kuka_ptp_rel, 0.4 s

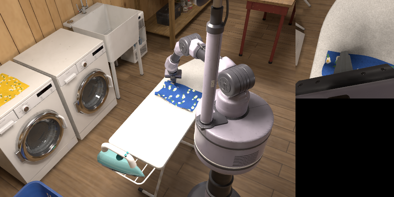R joints -14 85 61 137 -23 -93, 666 91 899, 39 -16 -91, -39 -92 0, 0. Torso joints 385. Camera -761 487 2137, 72 -10 -68, -21 -97 -8

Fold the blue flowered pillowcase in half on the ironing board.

PTP_REL {A1 -3.28, A2 -6.75, A3 8.75, A4 -4.64, A5 -0.18, A6 7.95}
